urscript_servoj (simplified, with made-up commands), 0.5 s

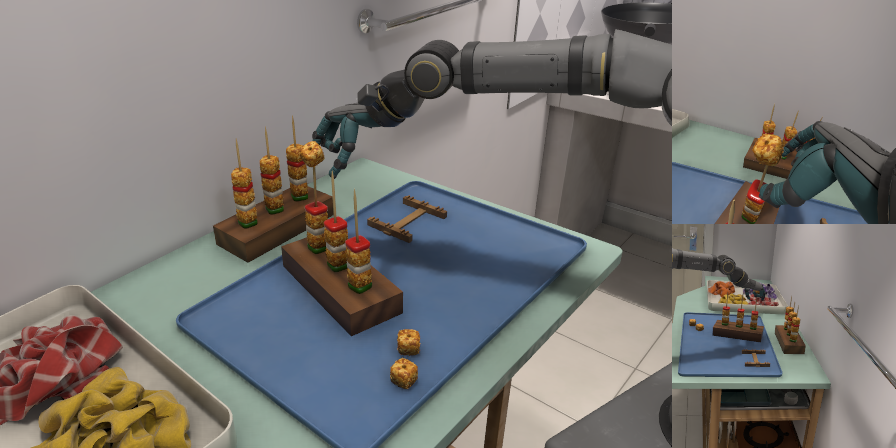R joints 22 29 56 80 -24 33 41, 589 240 192, 6 51 -86, 100 2 8, 28, tips 12 11 104, 13 67 105, 5 36 62. Torso joints 384. Base. Camera -141 634 578, 75 -42 -51, -51 -86 -5
servoj([0.3837, 0.5143, 0.9765, 1.3880, -0.4222, 0.5806, 0.7182])
rq_move(166)
set_thumb([0.012, 0.011, 0.104])
set_index([0.013, 0.067, 0.105])
set_middle([0.005, 0.036, 0.062])
set_torso([0.384])
set_base([0.000, 0.000, 0.0000])

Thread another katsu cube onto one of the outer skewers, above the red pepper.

servoj([0.2429, 0.4388, 0.8759, 1.3493, -0.5708, 0.6087, 0.7766])
rq_move(165)
set_thumb([0.012, 0.012, 0.105])
set_index([0.012, 0.067, 0.106])
set_base([0.000, 0.000, -0.0001])
